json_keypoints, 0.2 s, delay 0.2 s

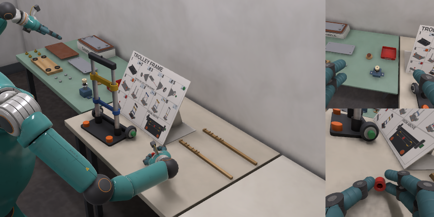R 496 -341 790, 52 75 -41, 85 -42 31, 13, tips 0 -16 146, 12 16 146, -12 14 147. L 539 298 1143, 77 -9 -63, -11 -99 0, 105, tips 0 62 146, 12 -60 146, -12 -60 146. Base. Camera -522 -1228 1823, 66 54 -52, 63 -77 -1
{"right": {"points": [433.3, -431.2, 839.0, 481.7, -334.3, 784.5, 510.2, -348.5, 794.9], "thumb": [0.0, -15.7, 145.8], "index": [11.5, 15.5, 145.8], "middle": [-11.5, 14.2, 146.8]}, "left": {"points": [446.2, 308.6, 1218.5, 532.0, 236.2, 1143.1, 545.5, 360.3, 1142.6], "thumb": [0.0, 61.6, 145.8], "index": [11.5, -60.3, 146.4], "middle": [-11.5, -60.3, 146.4]}, "base": [0.0, 0.0, 0.000]}

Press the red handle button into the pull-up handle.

{"right": {"points": [432.3, -432.4, 820.2, 482.2, -334.3, 770.0, 508.1, -347.3, 779.7], "thumb": [0.0, -13.8, 145.3], "index": [11.5, 14.8, 145.7], "middle": [-11.5, 12.3, 146.8]}, "left": {"points": [446.2, 308.7, 1218.3, 532.0, 236.3, 1142.9, 545.5, 360.4, 1142.4], "thumb": [0.0, 62.2, 145.3], "index": [11.5, -59.7, 146.5], "middle": [-11.5, -59.7, 146.5]}, "base": [0.1, 0.0, 0.000]}
